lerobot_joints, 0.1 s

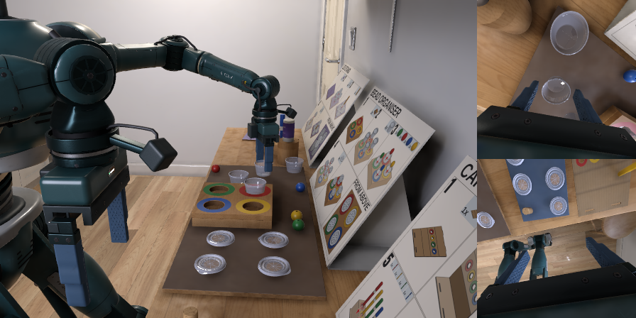R joints 111 85 -100 131 -81 97 -134, 315 -334 979, 1 1 -100, 0 -100 -1, 110. L joints 91 60 -106 87 -88 75 -135, 490 374 845, 0 0 -100, 31 -95 0, 68. Torso joints 358. Base. Camera 499 -728 1240, -7 94 -33, 100 7 0
{"right_j1.pos": 111.0, "right_j2.pos": 85.3, "right_j3.pos": -99.7, "right_j4.pos": 131.2, "right_j5.pos": -81.4, "right_j6.pos": 96.7, "right_j7.pos": -133.7, "right_grip.pos": 100, "left_j1.pos": 90.8, "left_j2.pos": 59.8, "left_j3.pos": -105.8, "left_j4.pos": 86.8, "left_j5.pos": -88.5, "left_j6.pos": 75.0, "left_j7.pos": -135.2, "left_grip.pos": 62, "t1.pos": 358.2, "forward.pos": 0.0, "left.pos": 0.0, "turn_left.pos": 0.0}

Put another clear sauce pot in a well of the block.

{"right_j1.pos": 111.0, "right_j2.pos": 85.3, "right_j3.pos": -99.7, "right_j4.pos": 131.2, "right_j5.pos": -81.4, "right_j6.pos": 96.7, "right_j7.pos": -133.6, "right_grip.pos": 100, "left_j1.pos": 92.1, "left_j2.pos": 60.2, "left_j3.pos": -105.1, "left_j4.pos": 87.4, "left_j5.pos": -88.1, "left_j6.pos": 76.8, "left_j7.pos": -135.1, "left_grip.pos": 62, "t1.pos": 358.2, "forward.pos": 0.0, "left.pos": 0.0, "turn_left.pos": 0.0}
